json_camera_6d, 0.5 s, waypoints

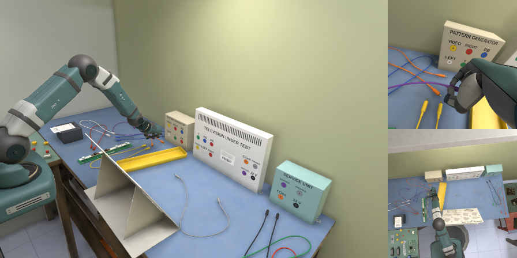R -229 52 1377, -24 63 74, 90 -15 41, 0, tips 18 35 106, 19 55 108, 6 45 63. Base. Camera 720, 5 -90 -43
{"arm": {"position": [-0.229, 0.052, 1.377], "rotation": [-0.371, -0.765, 0.526, 0.898, -0.151, 0.414], "gripper": 0.000, "thumb": [0.018, 0.035, 0.106], "index": [0.019, 0.055, 0.108], "middle": [0.006, 0.045, 0.063]}, "base": [0.000, 0.000, 0.000]}

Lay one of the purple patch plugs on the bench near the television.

{"arm": {"position": [-0.142, 0.095, 1.298], "rotation": [-0.216, -0.783, 0.584, 0.963, -0.073, 0.258], "gripper": 0.000, "thumb": [0.019, 0.039, 0.104], "index": [0.020, 0.050, 0.106], "middle": [0.006, 0.045, 0.064]}, "base": [0.001, 0.000, 0.000]}
